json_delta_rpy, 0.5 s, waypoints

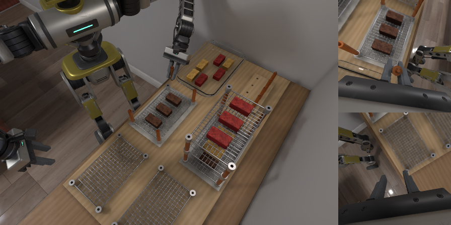R 428 -301 205, 1 34 -94, 100 -4 0, 42. L 311 253 120, 25 -52 -82, -90 -44 0, 15. Base. Camera 840 -101 828, -44 28 -85, 56 83 -1

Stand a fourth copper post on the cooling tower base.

{"right": {"position": {"x": 0.1, "y": 0.2, "z": -0.5}}, "left": {"position": {"x": -10.9, "y": -18.8, "z": -25.7}, "rotation": {"roll": 0.1, "pitch": 0.0, "yaw": -8.1}, "grip": 0.00}}
